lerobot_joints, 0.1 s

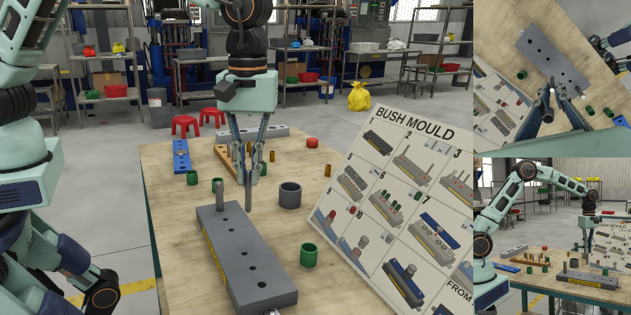R joints 29 33 -10 81 7 66 -100, 486 -326 171, 1 0 -100, -86 51 -1, 12. Torso joints 352. Base. Camera 289 -852 431, 29 88 -38, 95 -32 -1
{"j1.pos": 29.0, "j2.pos": 33.4, "j3.pos": -10.1, "j4.pos": 80.7, "j5.pos": 6.5, "j6.pos": 66.1, "j7.pos": -99.7, "grip.pos": 9, "t1.pos": 352.2, "forward.pos": 0.0, "left.pos": 0.0, "turn_left.pos": 0.0}

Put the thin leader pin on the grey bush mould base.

{"j1.pos": 34.4, "j2.pos": 37.7, "j3.pos": -10.1, "j4.pos": 74.3, "j5.pos": 6.9, "j6.pos": 68.0, "j7.pos": -104.6, "grip.pos": 4, "t1.pos": 352.3, "forward.pos": -0.1, "left.pos": -0.2, "turn_left.pos": 0.0}
